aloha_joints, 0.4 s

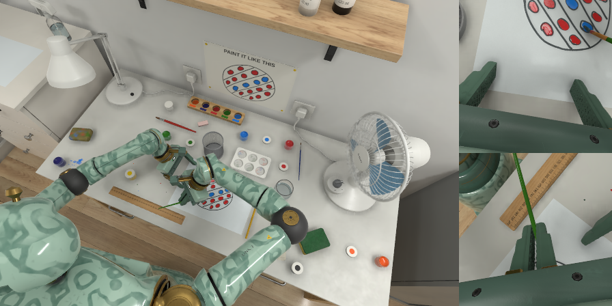R joints 105 46 -102 113 -86 77 -97, 419 -113 806, -35 42 -84, 75 66 1, 5. L joints 70 5 -56 78 100 -98 -14, 535 -87 766, -11 -54 -84, -98 20 0, 96. Torso joints 180. Base. Camera 192 -323 1700, 45 9 -89, 22 -98 1
[1.215, 0.090, -0.985, 1.365, 1.746, -1.718, -0.253, 0.87, 1.824, 0.810, -1.784, 1.966, -1.494, 1.347, -1.685, 0.04, 0.180, 0.000, 0.000, 0.000]

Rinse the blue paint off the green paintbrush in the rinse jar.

[1.212, 0.088, -0.989, 1.356, 1.739, -1.718, -0.258, 0.87, 1.827, 0.831, -1.787, 1.973, -1.495, 1.355, -1.701, 0.00, 0.180, 0.000, 0.000, 0.000]
